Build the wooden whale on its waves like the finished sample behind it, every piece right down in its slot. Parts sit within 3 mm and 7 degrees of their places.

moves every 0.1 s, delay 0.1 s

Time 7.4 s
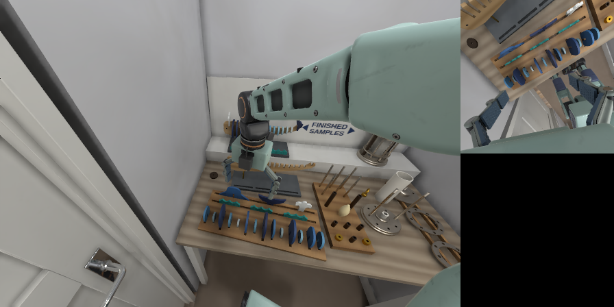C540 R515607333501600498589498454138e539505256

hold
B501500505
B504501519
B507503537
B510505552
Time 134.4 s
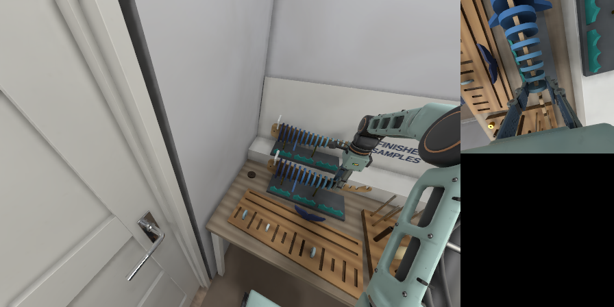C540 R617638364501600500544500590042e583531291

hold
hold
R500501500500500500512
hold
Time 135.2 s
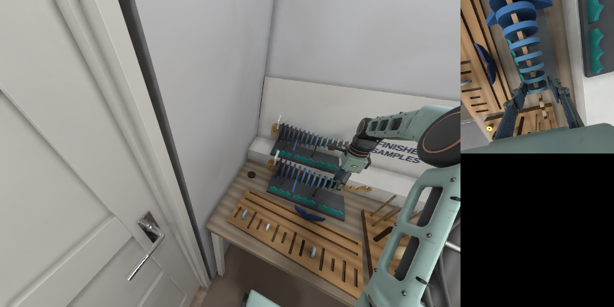C540 R617640364501600500544500590054e584532291

R498479500
R495470499
R484471497
R469480494
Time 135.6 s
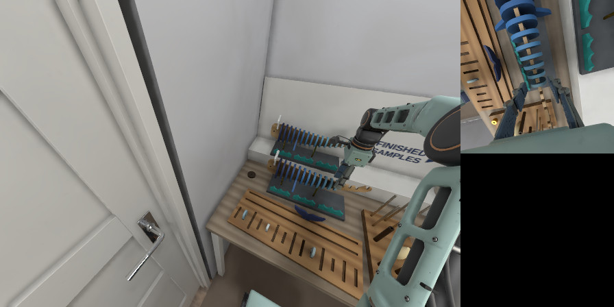C540 R616630364501600500545499590054e582529289

R456492491499501500500
R451501490
R449507490500501501500
R449510490500501501500
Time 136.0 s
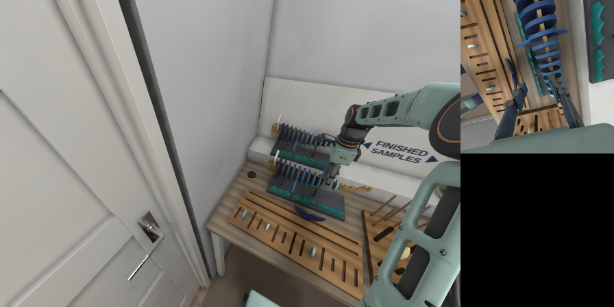C540 R597627360501600500545500589054e573521284

R449512489500502500500
R450514490
R451515490499501501500
R451516490499501501500
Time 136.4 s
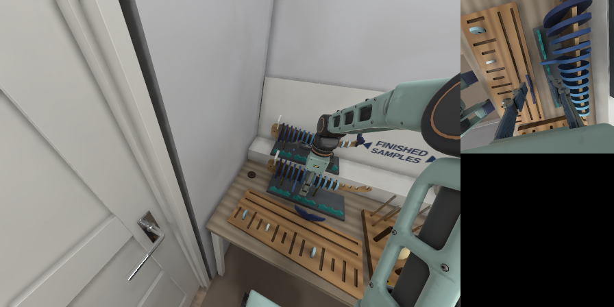C540 R575633355501600500547499588054e564516281

R452516490
R451517491500501501500
R452517491
R452518490500501500500
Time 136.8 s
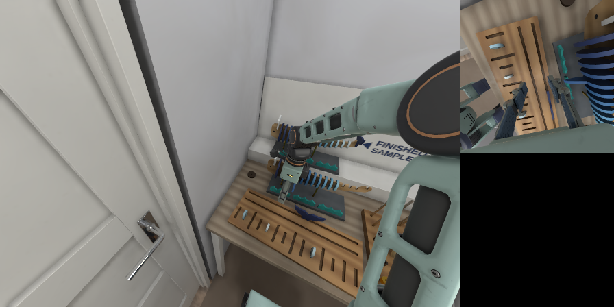C540 R553640351500600500549500587054e557515281

R452518491500502500500
R452519491
R452520490500501501500
R455519491
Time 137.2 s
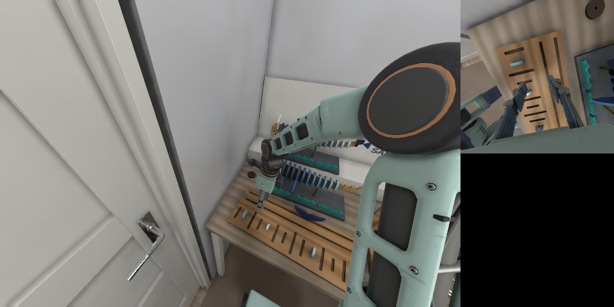C540 R532648347501600500550500586054e549516285

R462515493500501501500
R473511495
R485506497
hold
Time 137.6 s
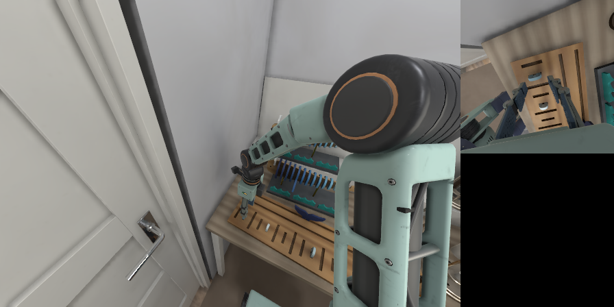C540 R518654344500600500551500586054e542519289

R499500500
hold
hold
R500504500
R499510500
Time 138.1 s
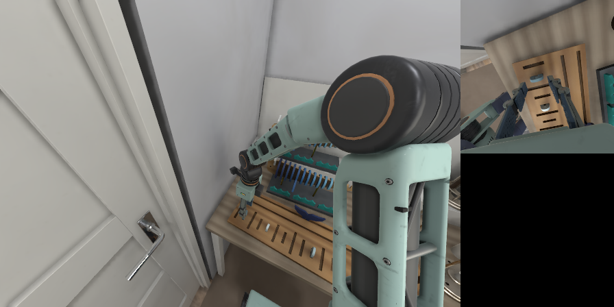C540 R517654344500600500551500586054e542519289

R499519500
R499524500
R499522500
R499515501500500500478
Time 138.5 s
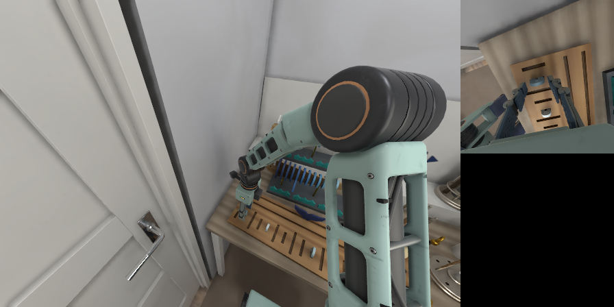C540 R517662344500600500551500586054e540522294

R499507501
R499503500
R500501500
hold
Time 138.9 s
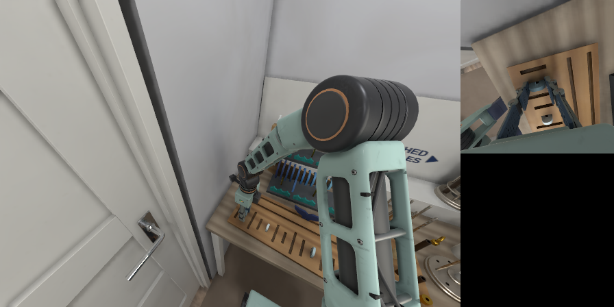C540 R516666344500600500551500586038e540525297

R500500500
R500498500
R500491499500500500490
R502484500
